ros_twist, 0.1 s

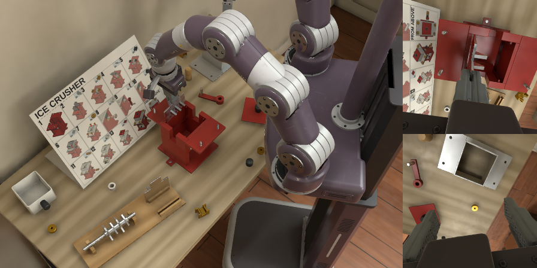R 322 -433 272, 0 0 -100, 0 -100 0, 94. L 434 -48 241, -7 -10 -99, -87 49 1, 3. Base. Camera 186 820 1364, 10 -55 -83, -98 -18 0

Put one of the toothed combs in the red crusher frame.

right_twist: {linear: {x: 0.000, y: 0.000, z: 0.000}, angular: {x: 0.00, y: 0.00, z: 0.00}}
right_gripper: {position: 0.094}
left_twist: {linear: {x: 0.005, y: -0.003, z: -0.007}, angular: {x: 0.11, y: -0.05, z: 0.00}}
left_gripper: {position: 0.000}
cmd_vel: {linear: {x: 0.000, y: 0.000}, angular: {z: 0.00}}
